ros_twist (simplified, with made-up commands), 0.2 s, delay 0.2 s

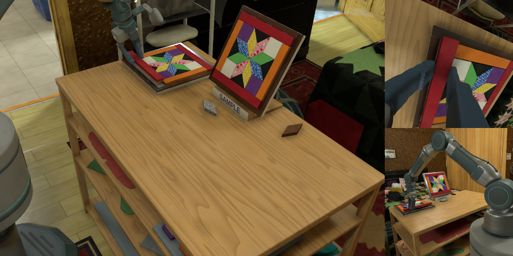R 734 4 60, 29 -6 -96, 92 -25 29, 28. Base. Camera -248 -1127 840, 60 52 -61, 66 -75 2

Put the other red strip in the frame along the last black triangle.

twist: {linear: {x: 0.005, y: -0.005, z: -0.013}, angular: {x: -0.03, y: 0.00, z: 0.00}}
gripper: {position: 0.023}
cmd_vel: {linear: {x: 0.000, y: 0.000}, angular: {z: 0.00}}
